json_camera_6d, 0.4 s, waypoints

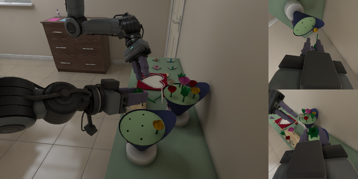R 11 15 442, 77 -6 64, 63 27 -73, 39. L 31 -52 556, 22 93 -29, 71 -36 -61, 22. Base. Camera 559, 0 -82 -58
{"right": {"position": [0.011, 0.015, 0.442], "rotation": [0.126, -0.962, -0.244, 0.626, 0.267, -0.732], "gripper": 0.039}, "left": {"position": [0.031, -0.052, 0.556], "rotation": [0.673, 0.073, 0.736, 0.706, -0.358, -0.610], "gripper": 0.022}, "base": [0.000, 0.000, 0.000]}

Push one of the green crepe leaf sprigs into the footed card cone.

{"right": {"position": [0.007, 0.034, 0.437], "rotation": [0.362, -0.923, -0.126, 0.640, 0.345, -0.687], "gripper": 0.036}, "left": {"position": [0.042, -0.074, 0.653], "rotation": [0.721, 0.046, 0.692, 0.691, -0.133, -0.711], "gripper": 0.040}, "base": [0.000, 0.000, 0.000]}
